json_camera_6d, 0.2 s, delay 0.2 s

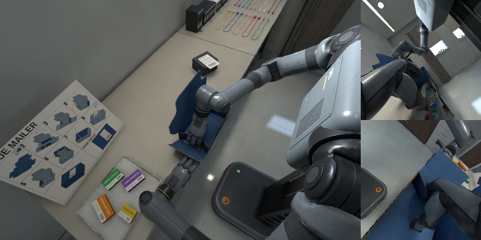R 99 71 828, 16 36 92, -47 85 -26, 74, tips 17 2 124, 28 90 125, 6 94 125, -17 92 121. L 49 213 746, 49 -9 87, -38 87 31, 63, tips 17 -7 124, 27 -86 125, 6 -86 124, -16 -86 121. Base. Camera 1565, -4 -55 -84
{"right": {"position": [0.099, 0.071, 0.828], "rotation": [0.870, 0.389, -0.304, -0.468, 0.846, -0.256], "gripper": 0.074, "thumb": [0.017, 0.002, 0.124], "index": [0.028, 0.090, 0.125], "middle": [0.006, 0.094, 0.125], "ring": [-0.017, 0.092, 0.121]}, "left": {"position": [0.049, 0.213, 0.746], "rotation": [0.784, 0.483, -0.391, -0.384, 0.871, 0.307], "gripper": 0.063, "thumb": [0.017, -0.007, 0.124], "index": [0.027, -0.086, 0.125], "middle": [0.006, -0.086, 0.124], "ring": [-0.016, -0.086, 0.121]}, "base": [0.000, 0.000, 0.000]}

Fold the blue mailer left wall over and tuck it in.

{"right": {"position": [0.096, 0.046, 0.788], "rotation": [0.859, 0.403, -0.316, -0.487, 0.833, -0.261], "gripper": 0.073, "thumb": [0.017, 0.002, 0.124], "index": [0.028, 0.090, 0.124], "middle": [0.006, 0.092, 0.125], "ring": [-0.017, 0.092, 0.121]}, "left": {"position": [0.049, 0.214, 0.746], "rotation": [0.784, 0.483, -0.391, -0.383, 0.871, 0.307], "gripper": 0.063, "thumb": [0.017, -0.007, 0.124], "index": [0.027, -0.086, 0.125], "middle": [0.006, -0.087, 0.125], "ring": [-0.017, -0.086, 0.121]}, "base": [0.000, 0.000, 0.000]}
